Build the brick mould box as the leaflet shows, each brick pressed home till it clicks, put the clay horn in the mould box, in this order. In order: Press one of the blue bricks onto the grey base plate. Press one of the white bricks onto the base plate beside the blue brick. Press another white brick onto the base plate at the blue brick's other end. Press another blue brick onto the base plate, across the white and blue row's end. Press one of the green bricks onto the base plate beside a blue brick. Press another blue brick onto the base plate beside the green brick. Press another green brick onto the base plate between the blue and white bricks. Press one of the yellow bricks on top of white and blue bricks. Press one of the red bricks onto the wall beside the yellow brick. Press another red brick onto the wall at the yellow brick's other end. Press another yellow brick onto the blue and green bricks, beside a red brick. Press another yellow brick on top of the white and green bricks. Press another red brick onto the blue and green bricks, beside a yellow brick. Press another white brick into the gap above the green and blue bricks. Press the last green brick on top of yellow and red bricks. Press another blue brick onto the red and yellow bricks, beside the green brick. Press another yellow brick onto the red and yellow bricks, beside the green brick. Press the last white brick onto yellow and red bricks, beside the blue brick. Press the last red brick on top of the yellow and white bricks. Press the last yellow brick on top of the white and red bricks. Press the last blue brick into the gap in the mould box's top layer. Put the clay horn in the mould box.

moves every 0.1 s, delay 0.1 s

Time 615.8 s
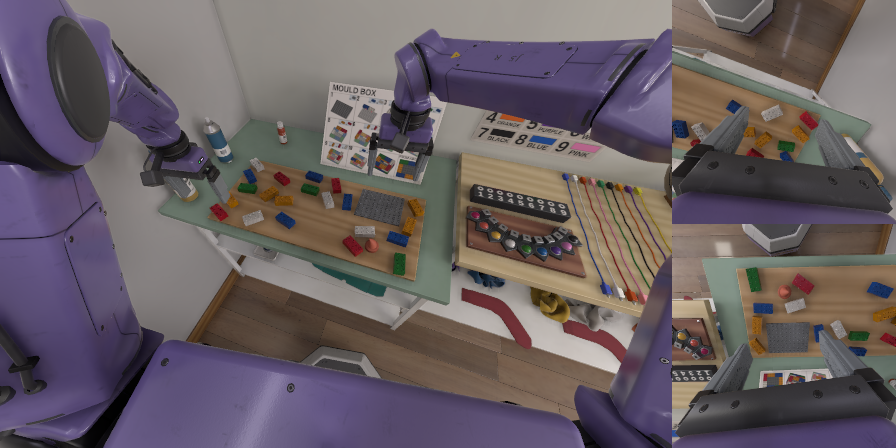C555 R534591349500600500401500516094e578524279 L420604343500600500401500516094e457509279 E509555

hold
R500497500 L500497500
R500491500e500491500 L500490500e500491500
R500481500e500482500 L500481500e500482499
R500471499e500474499 L500471500e500474499
R500467499e500471499 L500467499e500471498
R500468499e500471499 L500468499e500471498
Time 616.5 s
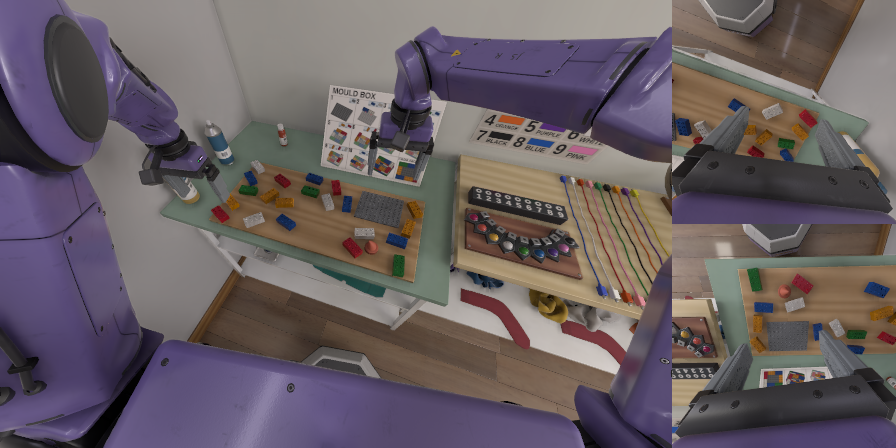C555 R534590349500600500401500516094e578524278 L420603343500600500401500516094e457509278 E509555

R500471500e500472500 L500471500e500472500
R500474501e500472500 L500474500e500472501
R500479501e500474501 L500480500e500474503
L500488500
hold
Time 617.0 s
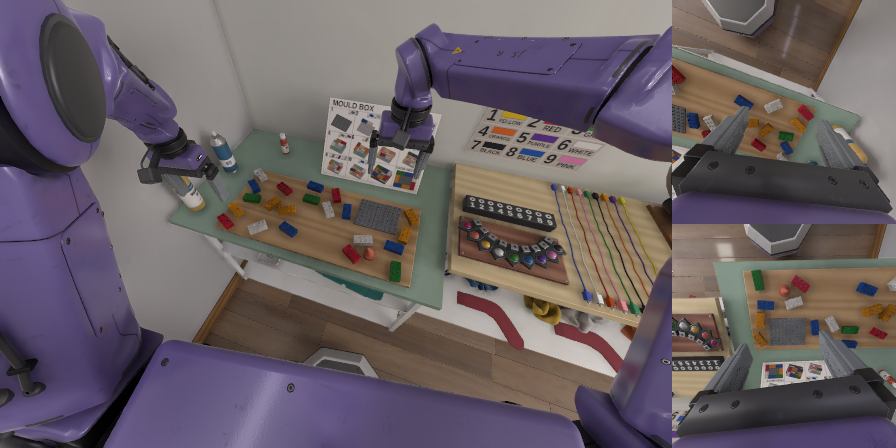C555 R534590349500600500401500516094e578524278 L420602343500600500401500516094e457509278 E509555

hold
hold
hold
B503500495
B509500482
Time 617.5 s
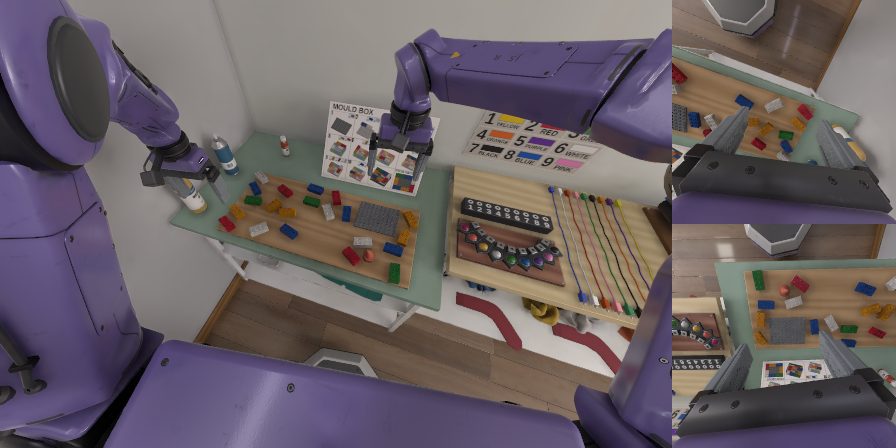C555 R534591349500600500401500516094e578524278 L420604343500600500401500516094e457509279 E509555

R501500500 L501499501 B518499464
L503500503 B525499448
R505502503 B532498437
L504500503 B536498430
L502500501 B538497426
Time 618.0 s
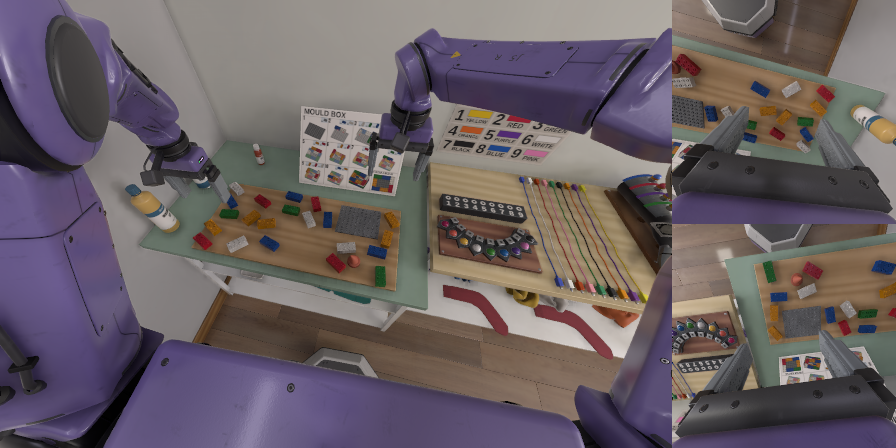C555 R534591349500600500401500516094e578524279 L421603343500600500401500516094e457509279 E509555

R501500499 B536498427
B534498433
B529498443
B523499455
L499499498 B514499472
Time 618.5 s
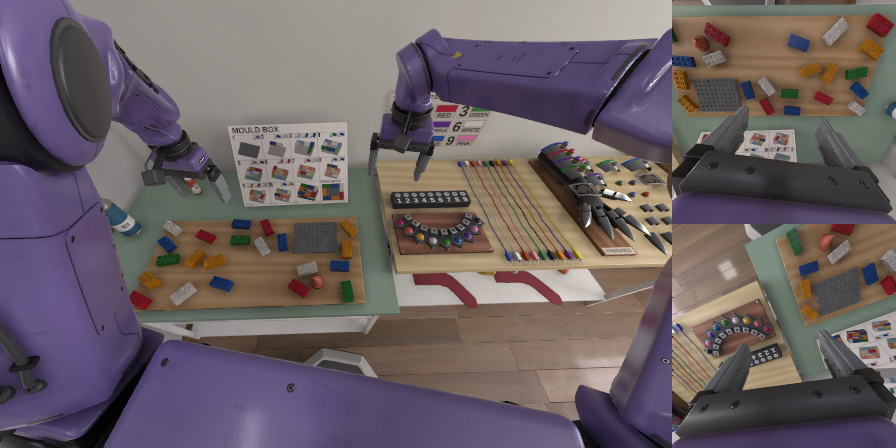C555 R534591349500600500401500516094e578524278 L421604344500600500401500516094e457509278 E509555

R497498497 B506500489
R496498497 L496499496
hold
hold
hold
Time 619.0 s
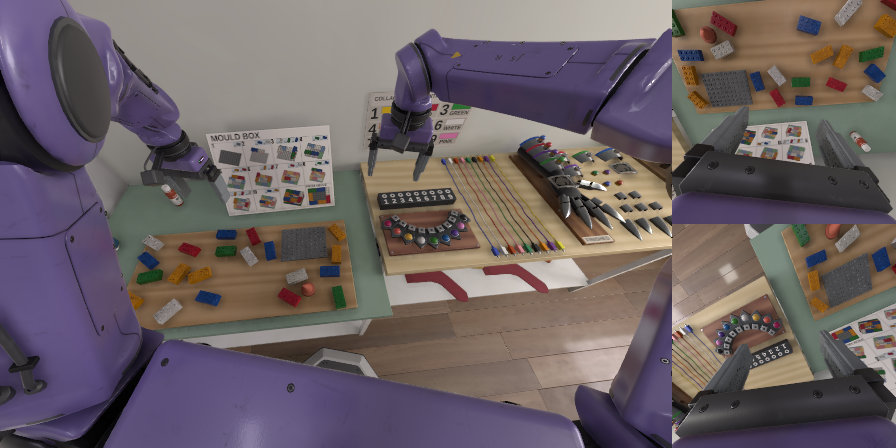C555 R534591349500600500401500516094e578524279 L421603344500600500401500516094e457509279 E509555

hold
hold
R499499499
hold
hold
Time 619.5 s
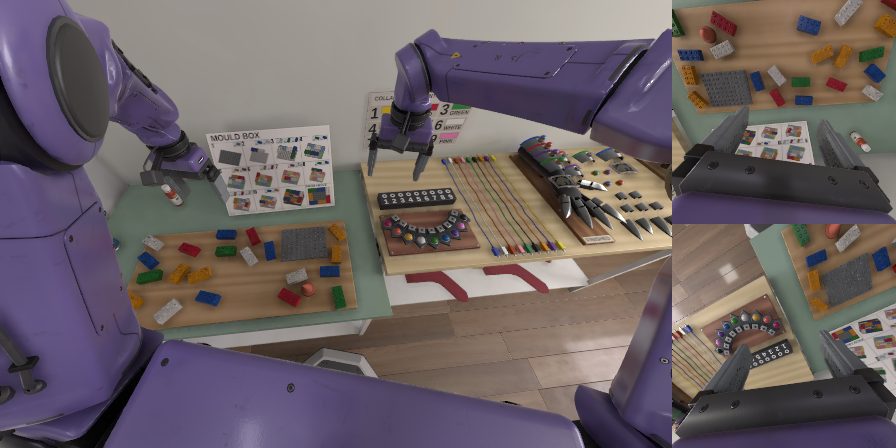C555 R534591349500600500401500516094e578524278 L420603343500600500401500516094e457509279 E509555

hold
hold
E510502
E535505
E567510
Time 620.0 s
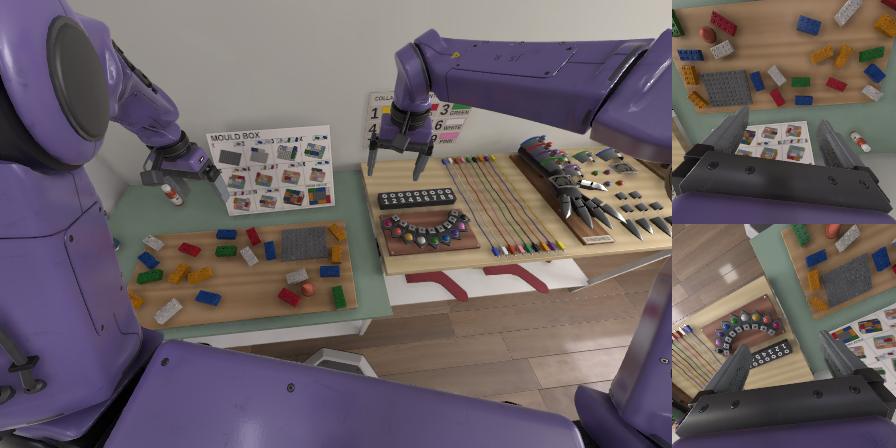C555 R535591349500600500401500517094e578524278 L421603344500600500401500517094e457509279 E509555

E593514
E600515
E585513
hold
hold
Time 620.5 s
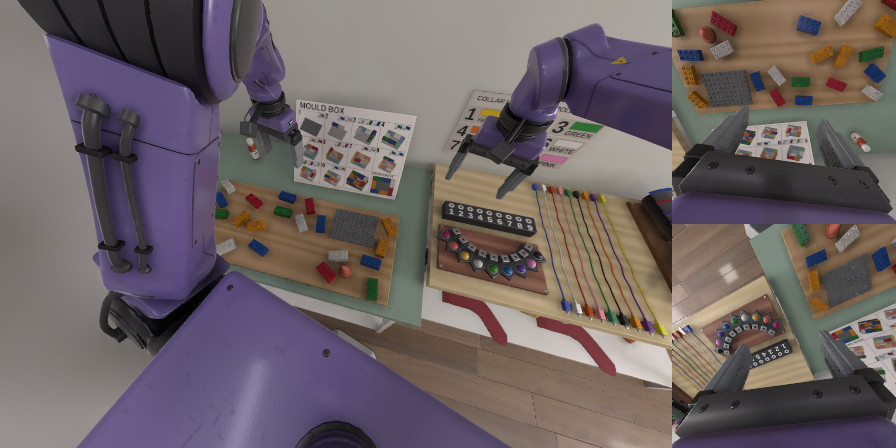C558 R578590327500600500416500554094e590523245 L472602367500600500416500554094e479508293 E533558

hold
hold
hold
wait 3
L500503498499501500500
L499508493496502501500
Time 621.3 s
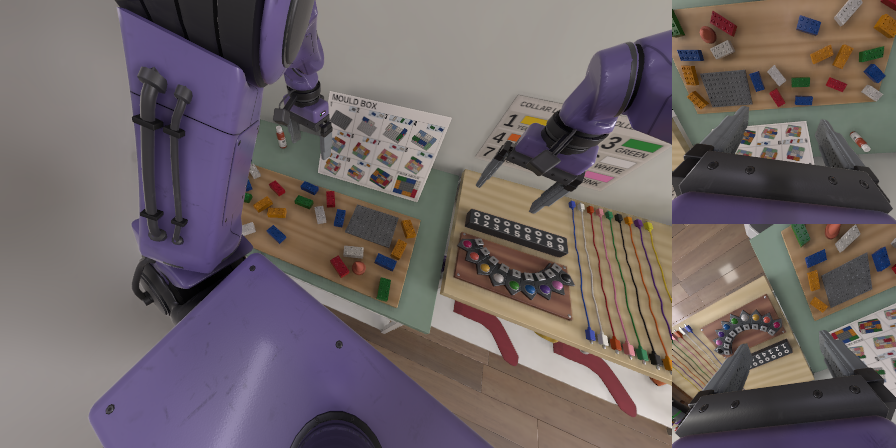C559 R587590320500600500421500562094e591523237 L484602369500600500421500562094e485508295 E538559

L497516486492505501500e493501511
L496525478487507502500e489501517
L495533469483511502500e483502524
L494538461479514502500e480504530
L493541452475518501500e476507535
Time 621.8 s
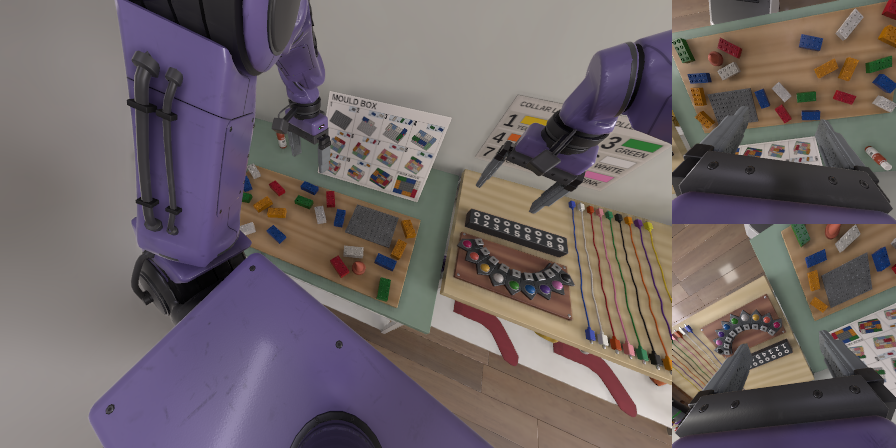C559 R587590320500600500421500562094e591523237 L483610362497599486427508568094e483508299 E538559

L492542445472521500500e471510539
L492541439470524498500e467515543
L492538436469528496500e462519545
L492533435469531494500e458524546
L493528436470534491500e454530546
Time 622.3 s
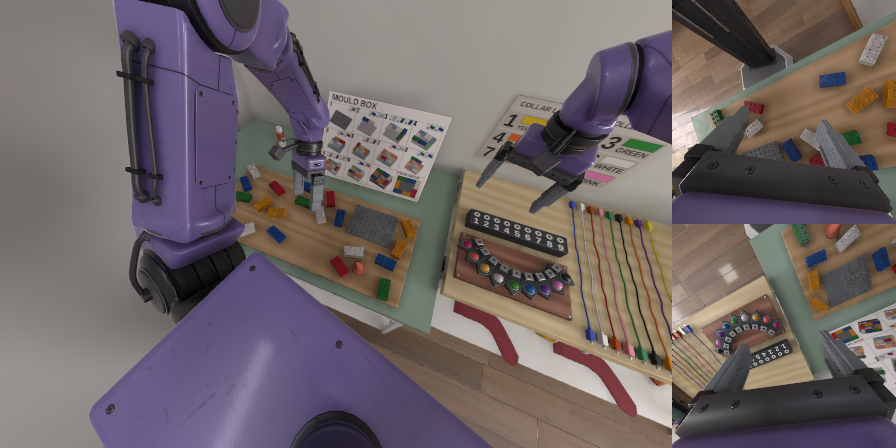C559 R587590320500600500421500562094e591523237 L480626340488587452451537579094e471512315 E538559

L493522440472536487500e449535544
L494519445474537483500e446541541
L496516454478537480500e443546537
L498514464483536477500e441551531
L501513475488534474500e438554523
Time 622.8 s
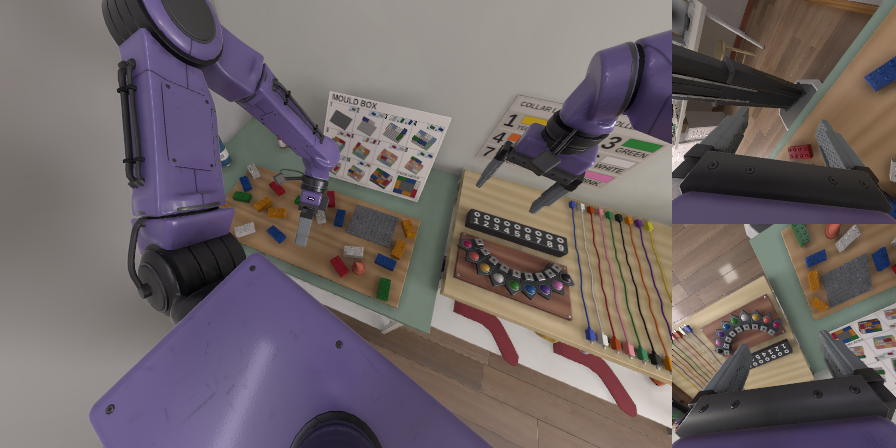C559 R587590320500600500421500562094e591523237 L477635317473569433500570571094e452526332 E538559

L504513486494532472500e437556515
L506513496500528471500e437558506
L508512507506524472500e438557498
L508512516511520473500e442557491
L507510526515515475500e443555483
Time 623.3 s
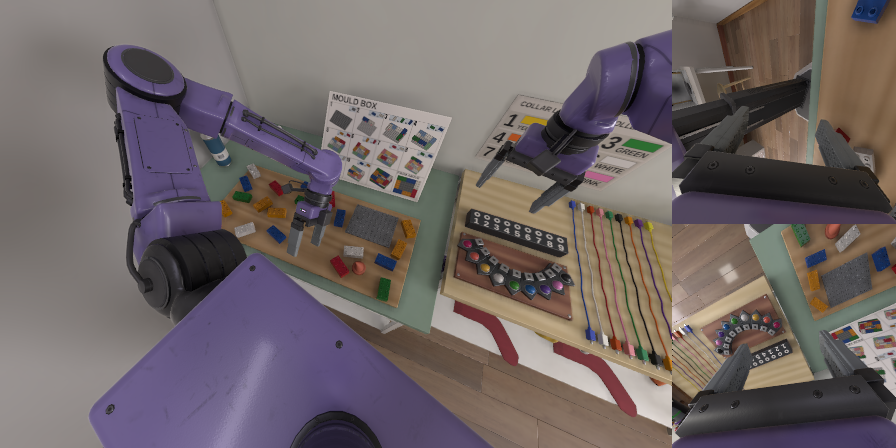C559 R587590320500600500421500562094e591523237 L479640314474576440553563557094e428547338 E538559

L505508533518511477500e447552477
L501505540521507480500e450548472
L495503543523503484500
L489500545523500488500
L484498544523497491500e466533465
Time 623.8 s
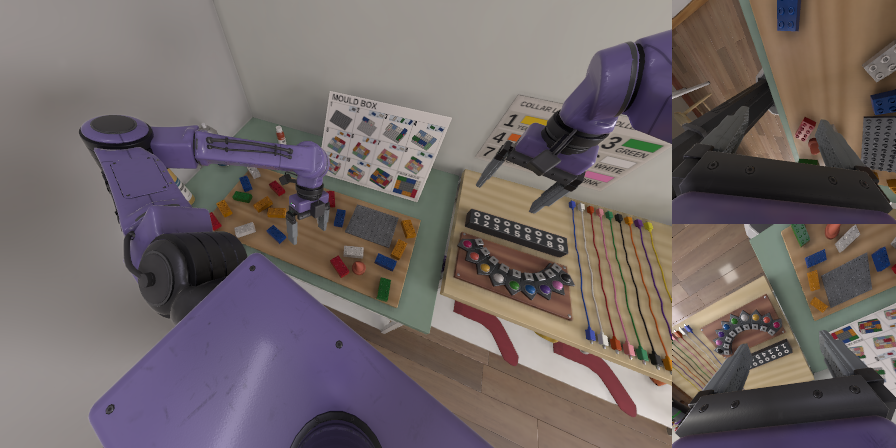C559 R587590320500600500421500562094e591523237 L480643327492593465574529560094e408568329 E538559

L481496542521496494500e472528466
L478495538519495496500e477522468
L477494533517495498500
L478494527514495500500
L482495520511495501500
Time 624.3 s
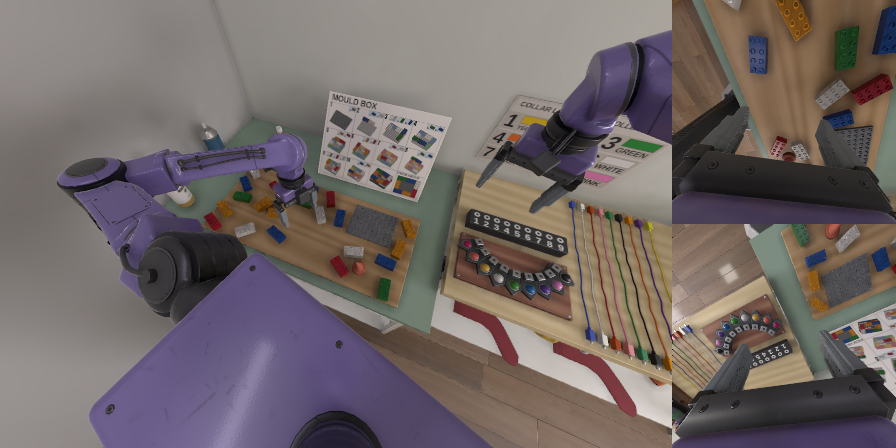C559 R587590320500600500421500562094e591523237 L472641343501600491572506569094e396579316 E538559

L486497514508496501500
L492498508
hold
hold
hold
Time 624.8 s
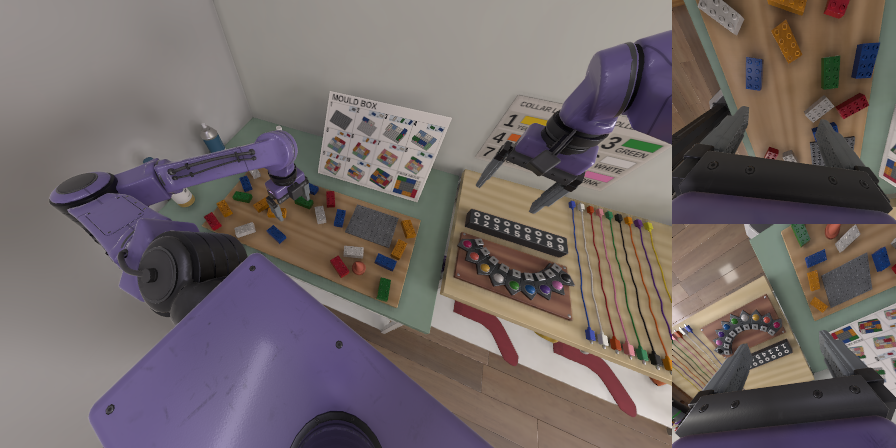C559 R587590320500600500421500562094e591523237 L468640348500600500569500572094e393582310 E538559

L496494499
L490491496
L477502491
L465520485
L457537483
L457544483500500500460
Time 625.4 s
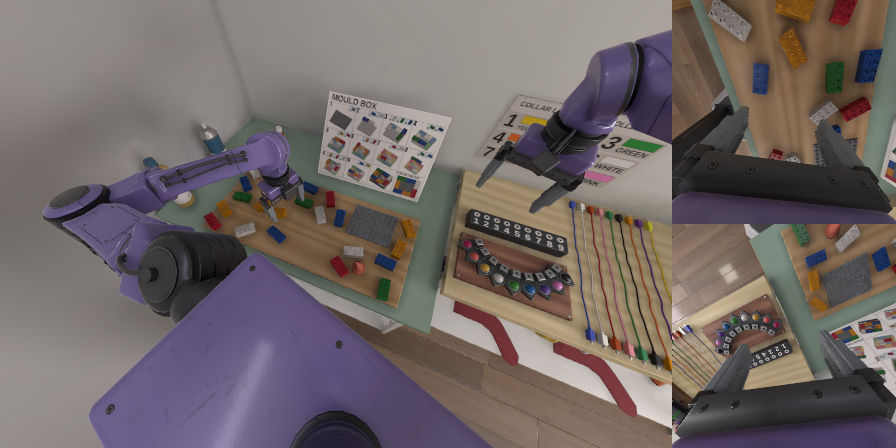C559 R587590320500600500421500562094e591523237 L462640346500600500569500572094e390586303 E538559

L466541486500500500460
L477533491500500500471
L488521495
hold
L498503499
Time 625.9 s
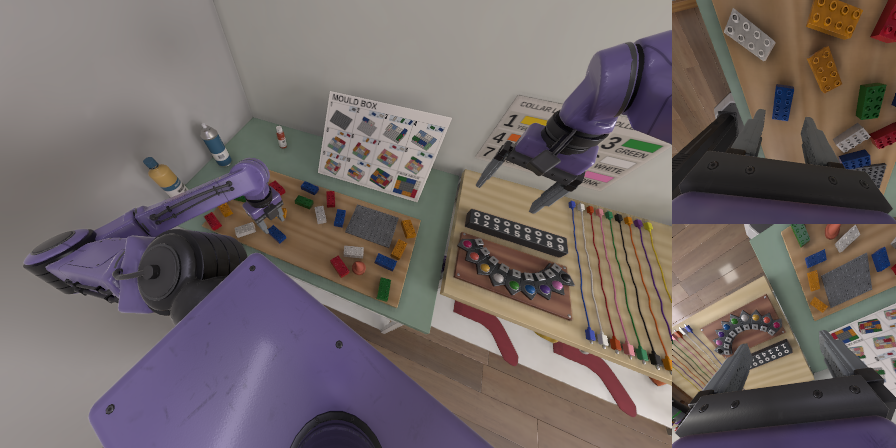C559 R587590320500600500421500562094e591523237 L450655341501600499569500572052e387593286 E538559

hold
hold
hold
L500510500500499501500
L500520500500498501500
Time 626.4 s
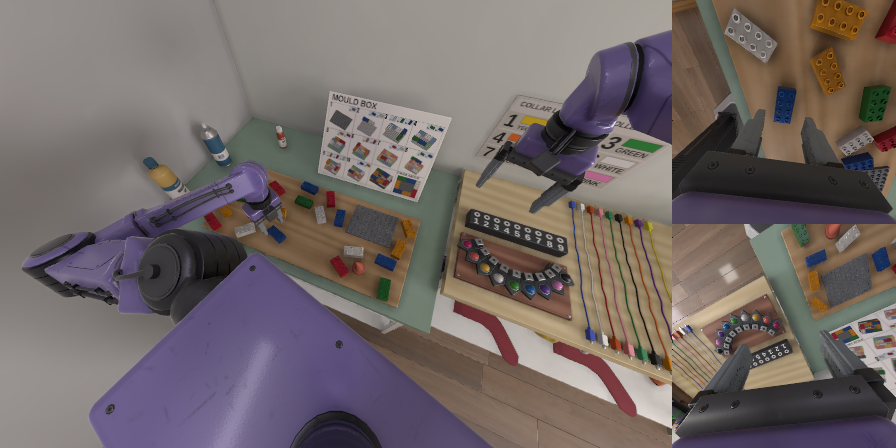C559 R587590320500600500421500562094e591523237 L449656341500600500569500572052e387593285 E538559

L499530499500497500500e502507500
L499533499501497500500e503509499
L499531499e503510498
L500525499
L500518500
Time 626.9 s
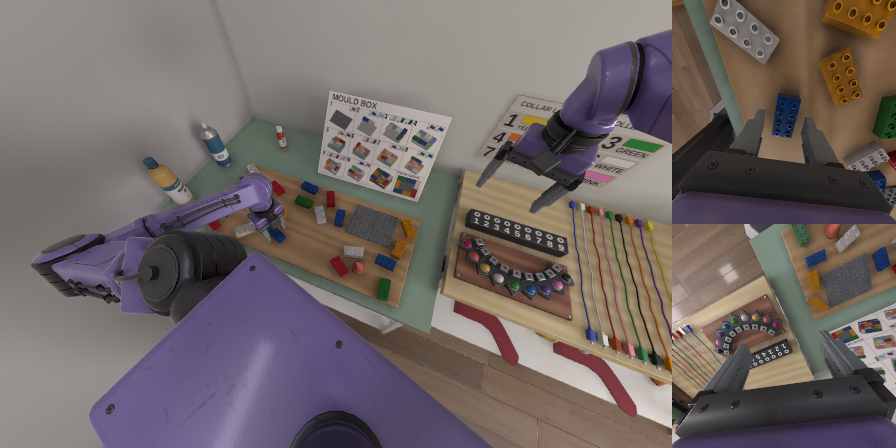C559 R587589320500600500421500562094e591523237 L449667340500600500567500575052e387595286 E538559

L500511500
L500506500
hold
hold
L500500500500500500460
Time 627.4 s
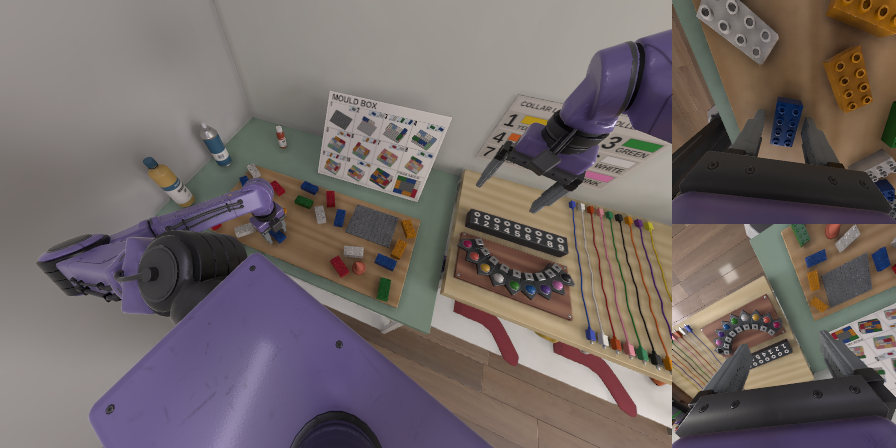C559 R587589320500600500421500562094e591523237 L449670340500600500567500575052e388596286 E538559

L500500500500500500460
L500500500500500500460
L500500500500500500490
L500499500500500500490
L500496500500500500490
L501491500
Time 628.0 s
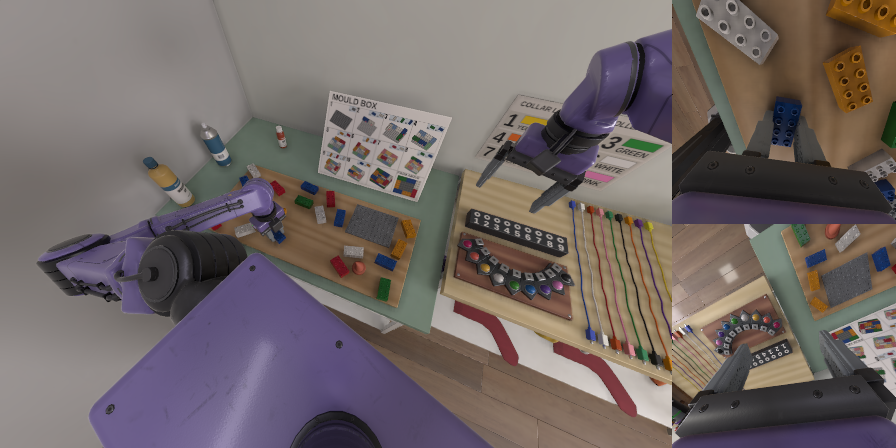C559 R587589320500600500421500562094e591523237 L449670340500600500567500575031e388596287 E538559

L508482502500498500500
L517476505500496500500
L534477511499494500500e508491542
L549482517499494500500e515483564
L560489520499493500500e525468583
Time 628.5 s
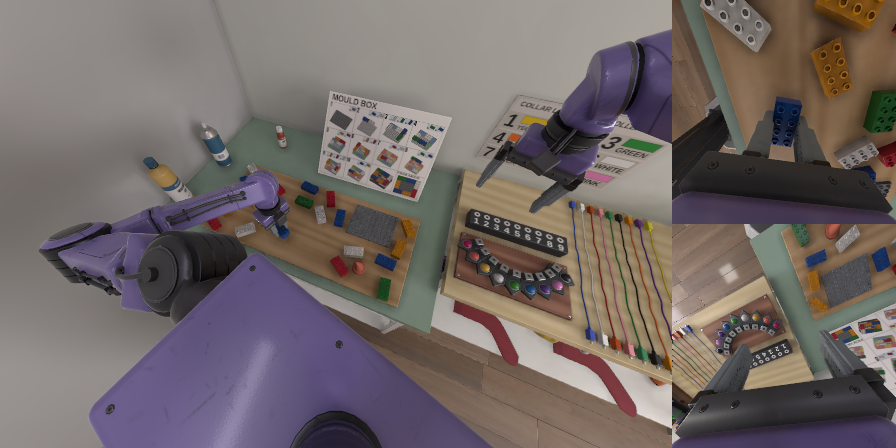C559 R587589320500600500421500562094e591523237 L455664342500600500563500577031e388594292 E538559

L564494521500493499500e538443594
L558496521501493500500e551421591
L551496519501494500500e562416579
L547497518501494500500
L552497518500494499500
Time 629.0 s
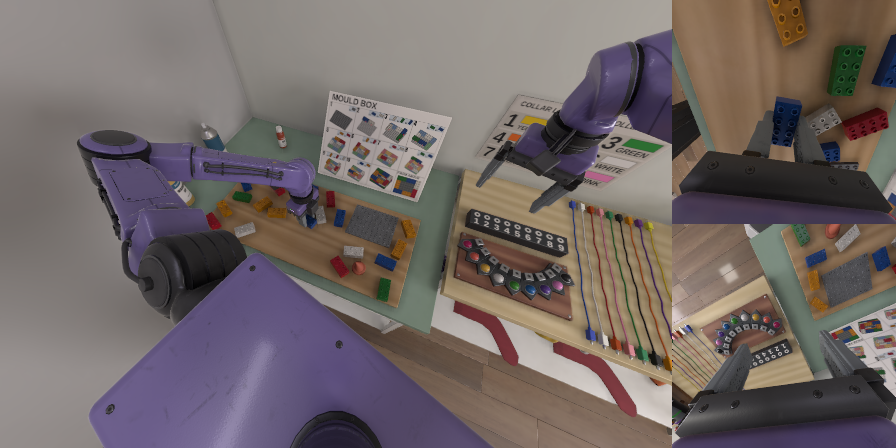C559 R587590320500600500421500562094e591523236 L478661350499600500557501582031e404572326 E538559

L560498520500493499500
L566498521500493499500
L569498521500493499500
L570498521500493498500e568494518
L569498520500494498500e565502513
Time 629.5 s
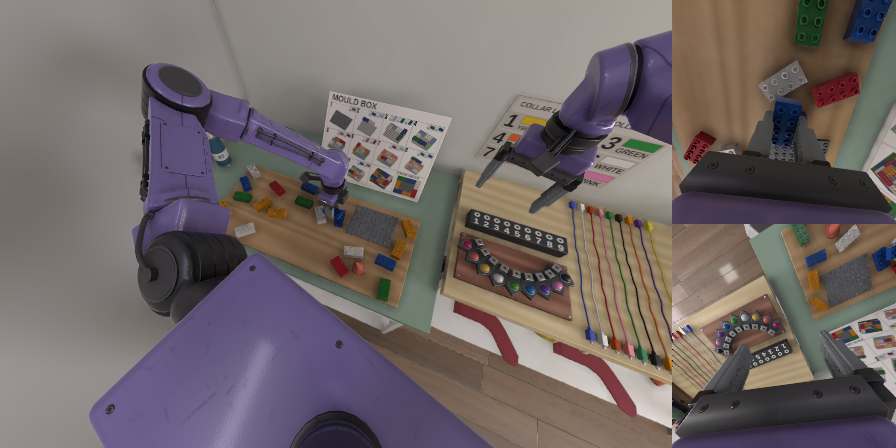C559 R587590320500600500421500562094e591523236 L500661358498600500548501587031e433555342 E538559

L566500520500494498500e561508509
L560504518500494499500e556512506
L547509514500494499500e545513503
L533512510500495499500
L518510505
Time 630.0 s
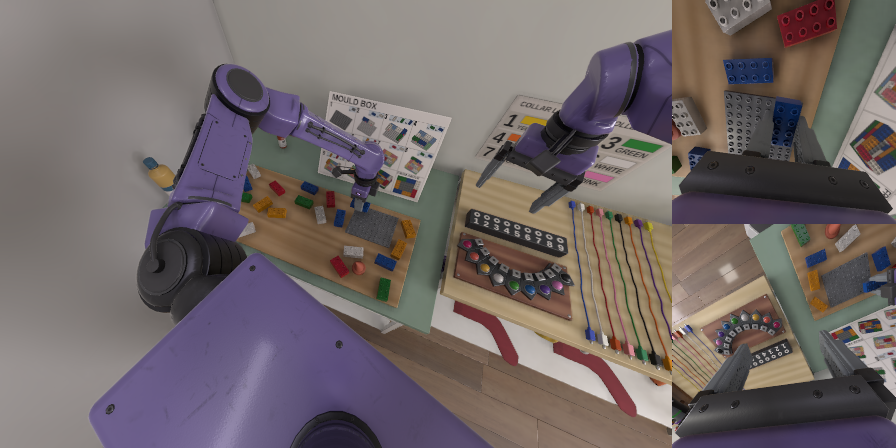C559 R587590320500600500421500562094e591523237 L523662365499600500541501591031e457557346 E538559

hold
L502502501
hold
hold
L500501500
L500504500500499500500
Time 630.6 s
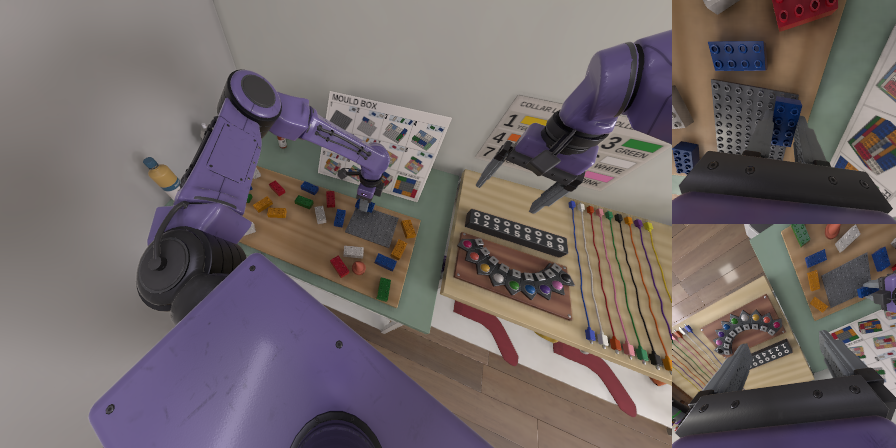C559 R587590320500600500421500562094e591523237 L527664366500600500539500592031e462559346 E538559

L499508500
L499511501
L499512501
L500511501
L500509500
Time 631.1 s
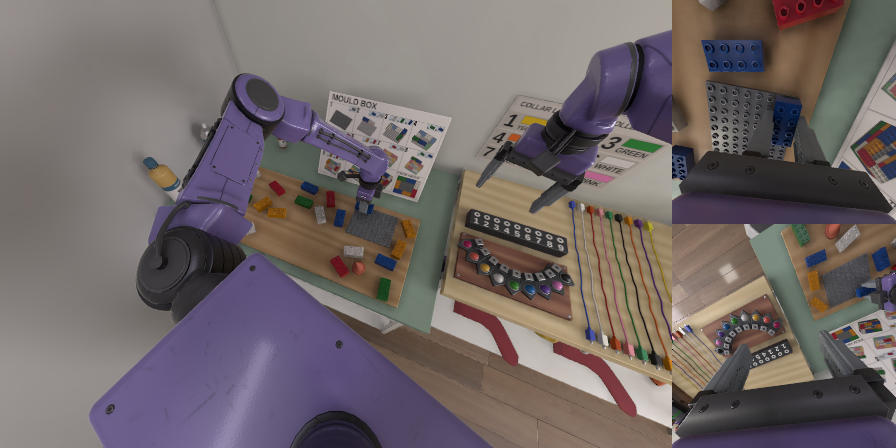C559 R587590320500600500421500562094e591523237 L527667366500600500539500592031e463561346 E538559

hold
hold
hold
hold
L500509500
L500516500
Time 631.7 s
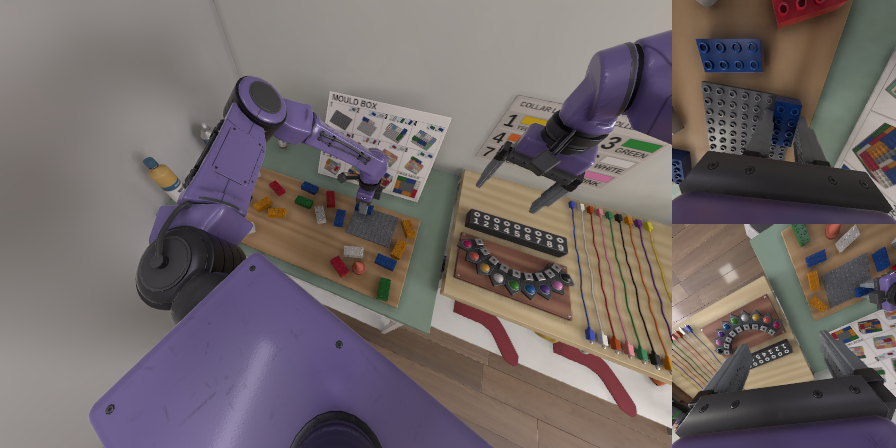C559 R587590320500600500421500562094e591523237 L527668367500600500539500592031e464562346 E538559

L500519500
L500521500
L499519500
L499518500
L499510500
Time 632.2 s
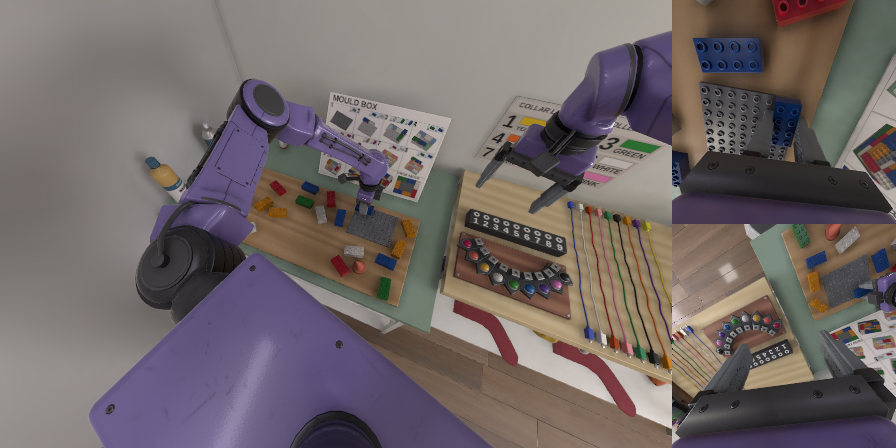C559 R587589320500600501421500562094e592523238 L528669368500600501539499592031e466563348 E538559

L499503500
L499501500
hold
hold
hold
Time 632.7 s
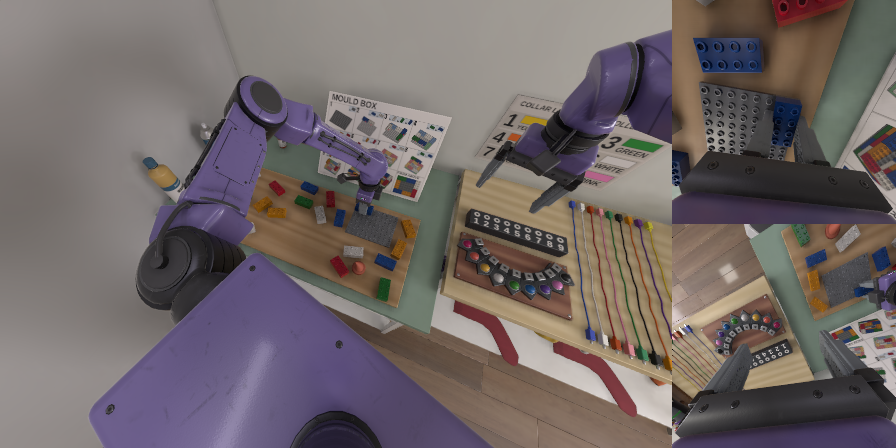C559 R587590320500600500421500562094e591523237 L527669366500600500538500592031e464562346 E538559

hold
hold
L500501499500500500510
hold
hold
L500500500
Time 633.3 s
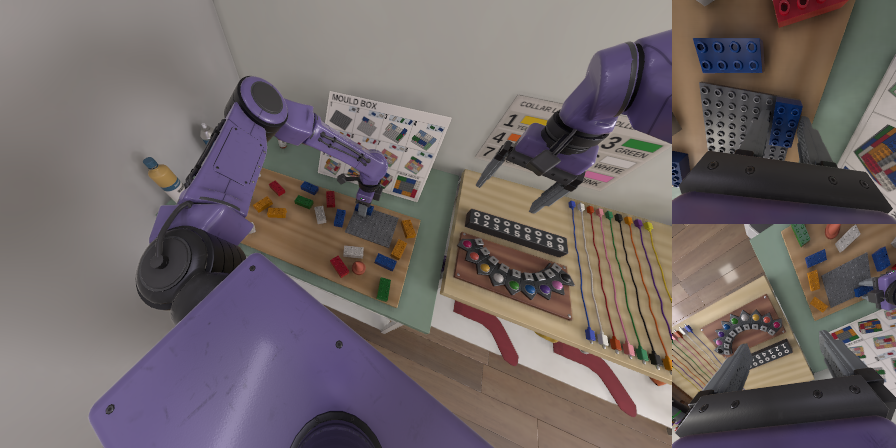C559 R587590320500600500421500562094e591523237 L527669366500600500538500592041e464562346 E538559

L500494500e496501501
L500484500
L497476491500498500500
L493474475500494500500
L487479457500491500500
L484486443500490500500e485474495
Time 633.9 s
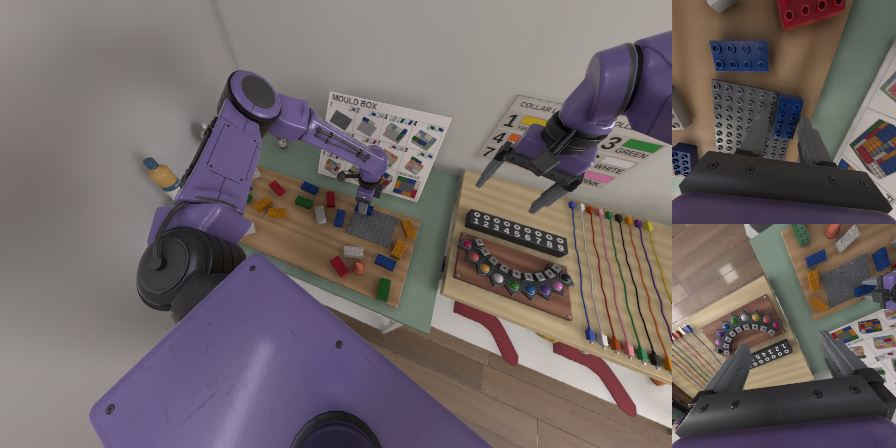C559 R587590320500600500421500562094e591523236 L526664364500600500537500593041e461558346 E538559

L481493435500490500500
L480497432499490501500
L480499432499491501500
L481502434499491501500e506482494
L483505443499491500500e507491496
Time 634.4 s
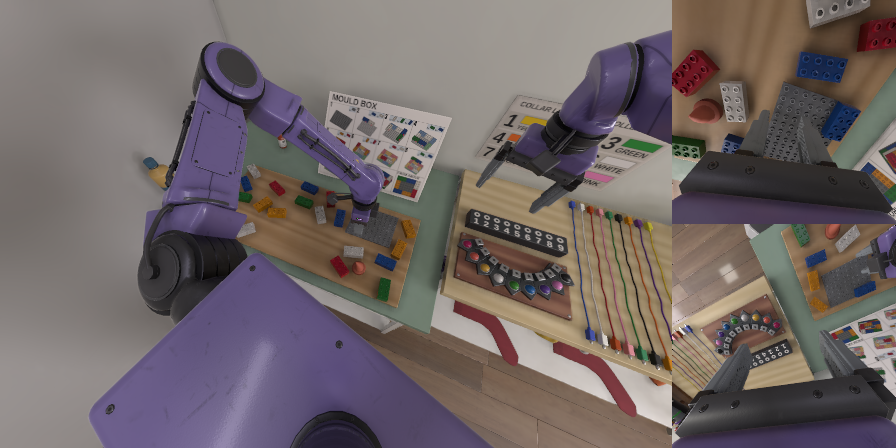C559 R587590320500600500421500562094e591523237 L519660340500600501524499597041e458548343 E538559

L487509457499492500500
L491510473499493500500
hold
hold
hold
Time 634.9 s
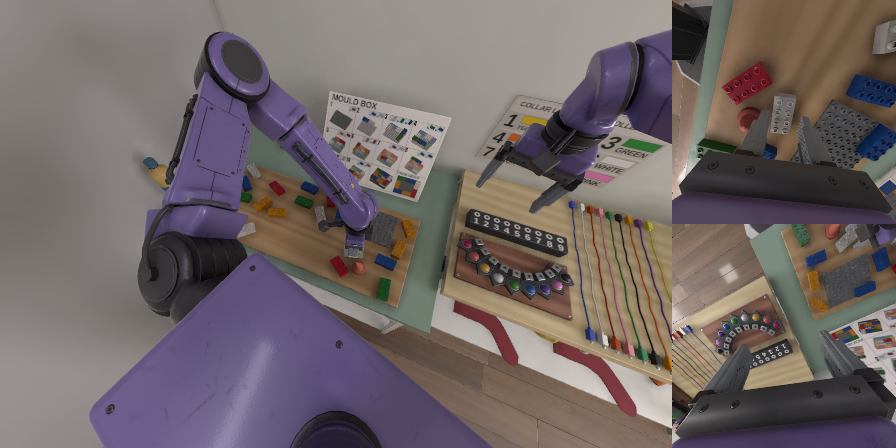C559 R587590320500600500421500562094e591523237 L514663324500600500514500599041e461546343 E538559

L500500499500500500500
hold
hold
L496506501500499500500
L493513502500498500500
L492519501500497500500
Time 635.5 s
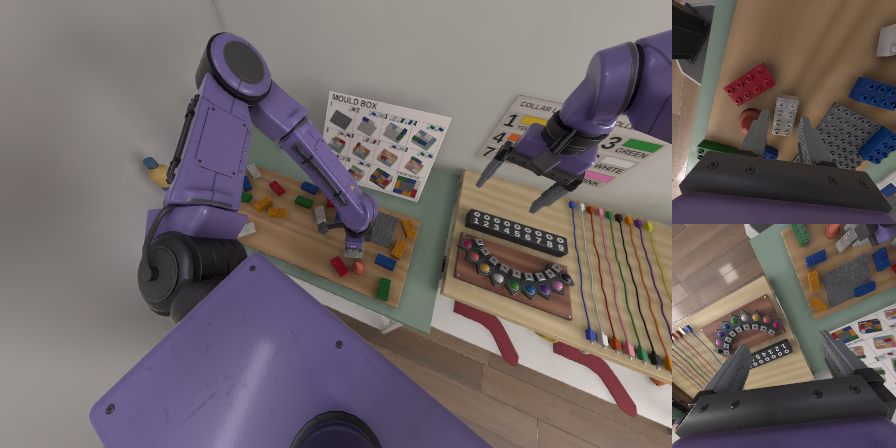C559 R587590320500600500421500562094e591523237 L514664324500600500513500599041e461546343 E538559

L495520501
L498517500
L500512500
hold
hold
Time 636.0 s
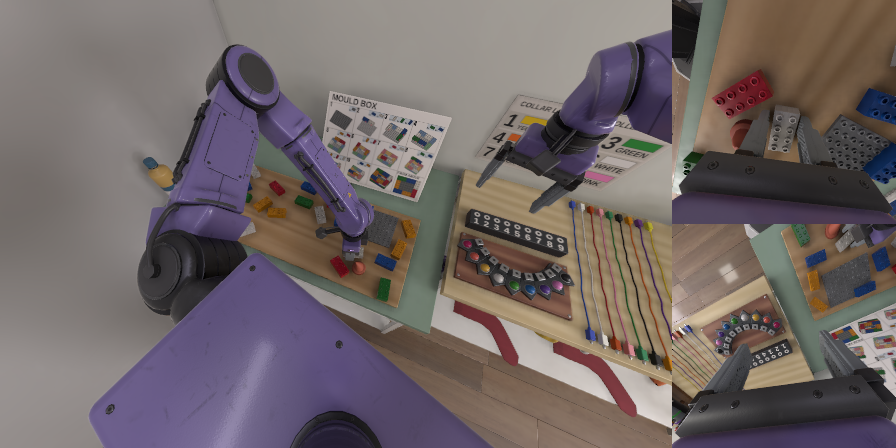C559 R587590320500600500421500562094e591523237 L512670324500600500511500599041e463550344 E538559

hold
L500500500500500500460
hold
hold
hold
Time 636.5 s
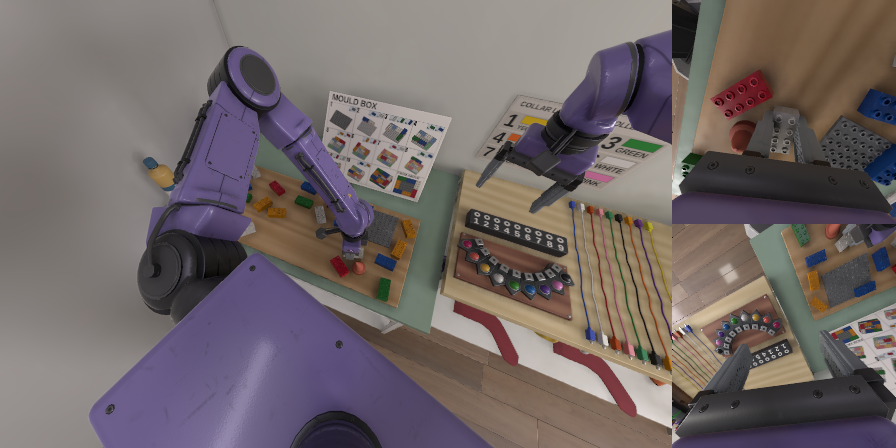C559 R587590320500600500421500562094e591523237 L512671324500600500511500599031e463550344 E538559

L500499500
L500496500
L500491501500501500500
L503483504500503500500e491491498
L508477511500506500500e488489498
L518476525500508500500e492492498
L527479538500509500500e497499500
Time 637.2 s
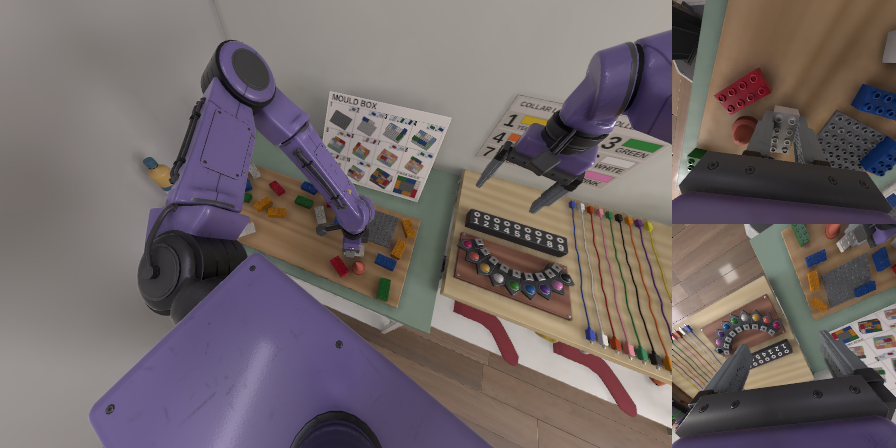C559 R587590320500600500421500562094e591523237 L513667325500600500513500599031e461548343 E538559

L534485547500509500500e504507502
L538490552500509500500e510513503
L539493553500509500500e516516503
L539495553500509500500e518519503
L538497551501509499500e521520502
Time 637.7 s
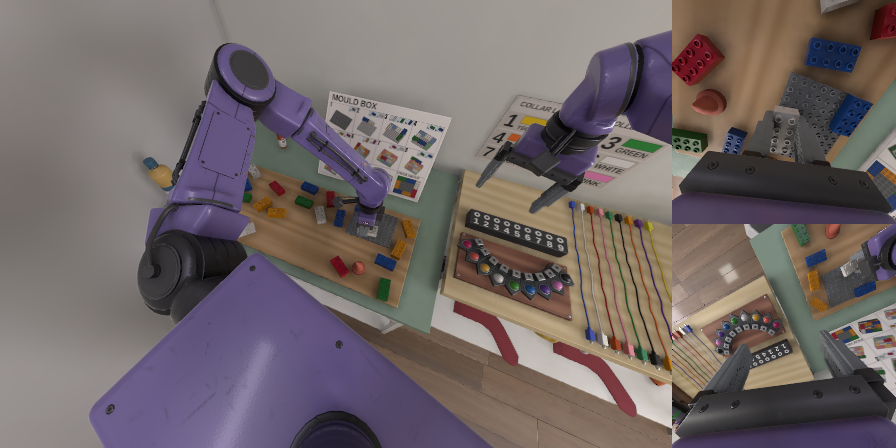C559 R587590320500600500421500562094e591523237 L525661342499600499525501597031e463550344 E538559

L535500547501509499500e522523502
L527505537501508499500
L519508526500507500500
L510508515500505500500
hold
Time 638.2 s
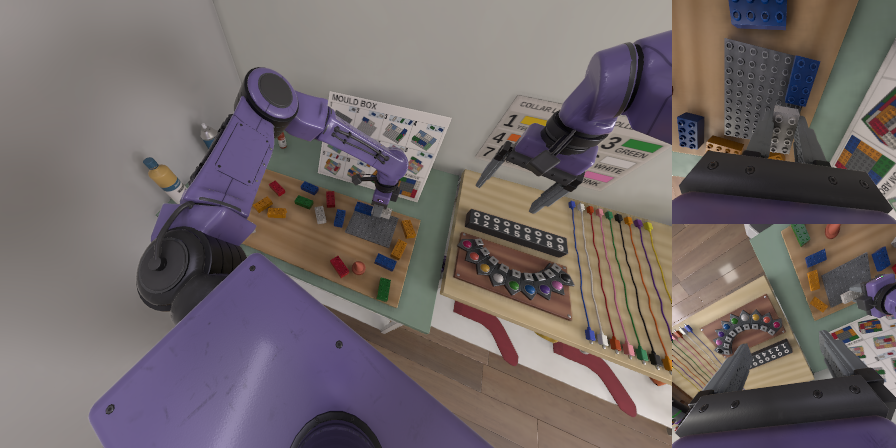C559 R587590320500600500421500562094e591523237 L538661359500600499536501593031e471558344 E538559

hold
hold
hold
L500505500
L499510500501501500500
L498514500
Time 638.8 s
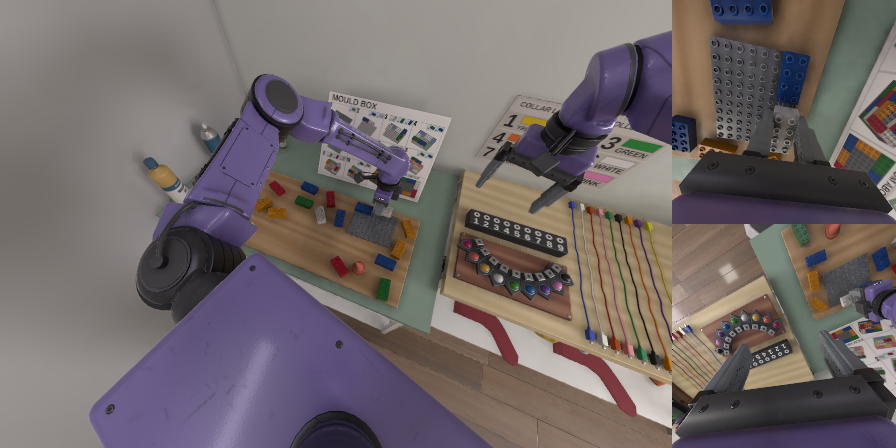C559 R587590320500600500421500562094e591523237 L539663361500600500538501592031e472560344 E538559

L498515501
L498513501
L499511501
hold
hold
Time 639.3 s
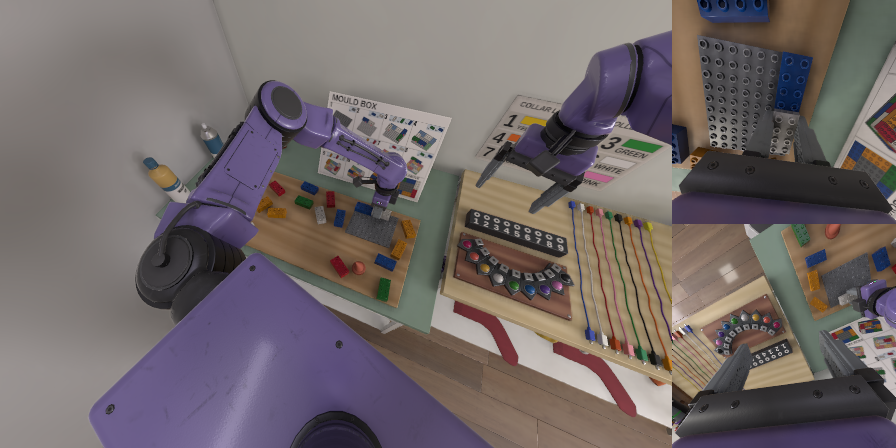C559 R587590320500600500421500562094e591523237 L538668362500600500539500592031e473563344 E538559

hold
L499501500500500500500
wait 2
L500508500
L499515500500500501500
L499518500500500502500
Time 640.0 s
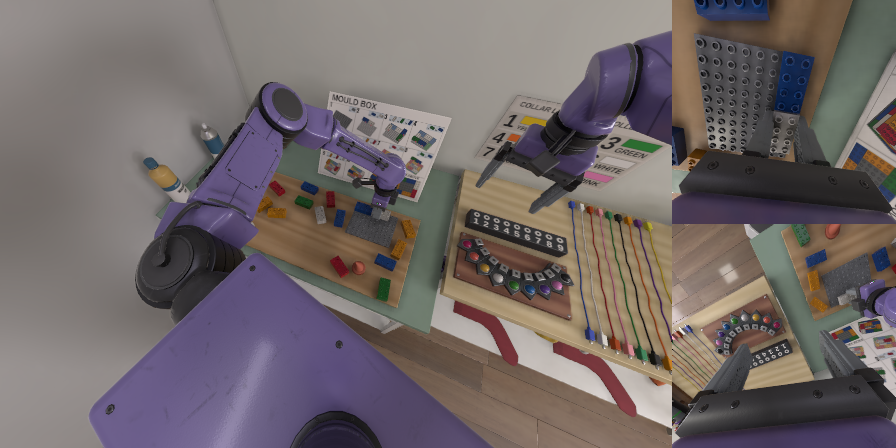C559 R587590320500600500421500562094e591523237 L539669362500600500539500592031e473563345 E538559

L499520500
L499518500
L499517500
L499509500
L499502500499501500500e496500501
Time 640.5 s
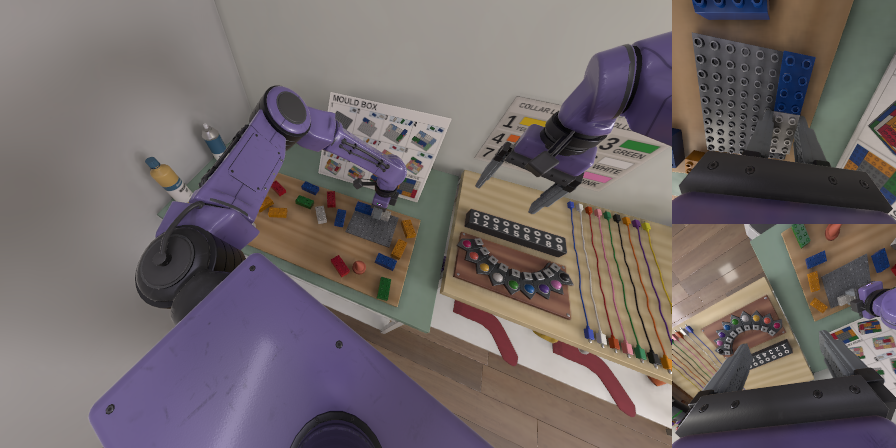C559 R587590320500600500421500562094e592523238 L539670363500600501539499592031e476565346 E538559

L499500500e494499501
Le495500501
hold
hold
hold
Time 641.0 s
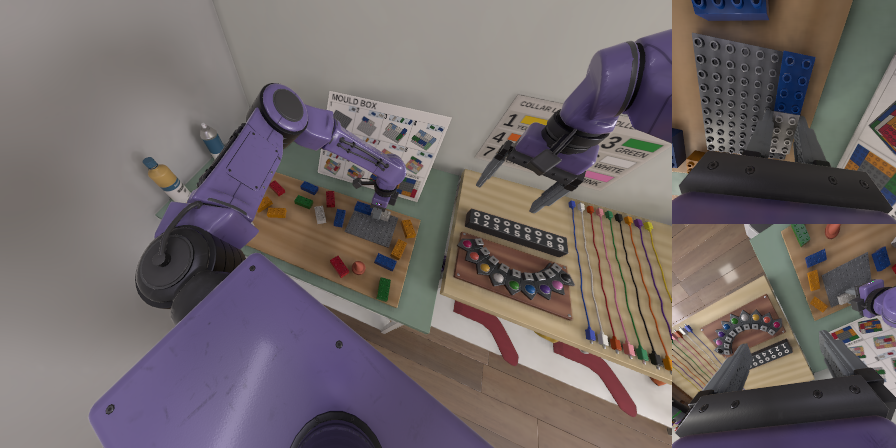C559 R587590320500600500421500562094e591523237 L538669362500600500539500592031e474564344 E538559

hold
L500500500500499500510
hold
hold
hold
